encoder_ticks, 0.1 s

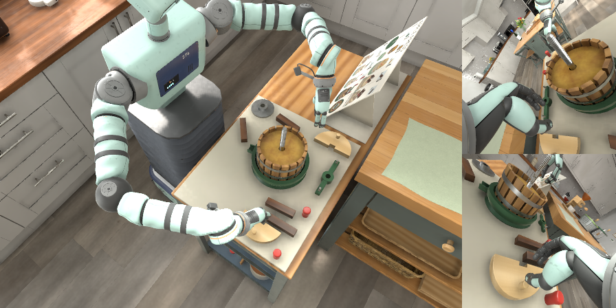R joints 76 60 -64 75 134 -64 -31, 606 -197 87, 0 8 -100, 38 92 8, 26, tips 13 20 104, 20 59 105, 6 59 105. L joints 71 62 -42 101 106 -83 26, 563 174 182, 2 4 -100, -66 75 2, 27, tips 12 -20 104, 20 -59 106, 5 -59 105. Torso joints 198. Base. Camera 793 -448 1016, -37 35 -86, 75 65 -6
2909,2728,1315,2901,3568,1322,1697,26,13,20,104,20,59,105,6,59,105,2859,2756,1569,3196,3250,1101,2340,27,12,-20,104,20,-59,106,5,-59,105,198,0,0,2048

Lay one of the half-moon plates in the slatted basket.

2892,2722,1324,2863,3580,1321,1681,27,13,19,104,20,59,105,6,59,105,2852,2769,1553,3197,3194,1116,2441,27,12,-20,104,20,-59,106,5,-60,105,198,0,0,2048
